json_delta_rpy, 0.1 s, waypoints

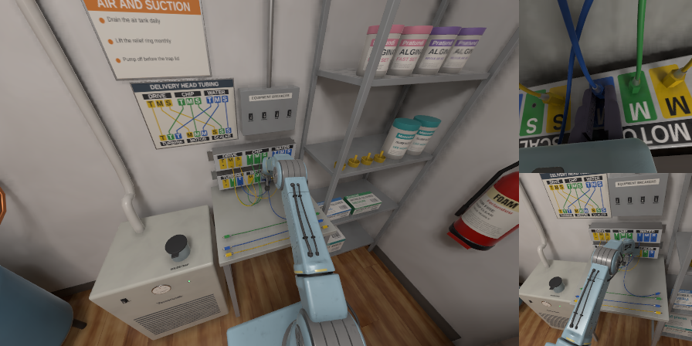R 820 -108 74, 52 1 -85, 0 100 1, 13. Camera 22 160 735, 77 -23 -59, -29 -96 0

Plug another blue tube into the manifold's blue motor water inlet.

{"arm": {"position": {"x": 8.6, "y": 0.3, "z": -0.1}, "rotation": {"roll": -0.1, "pitch": -0.7, "yaw": 0.2}, "grip": 0.01}}
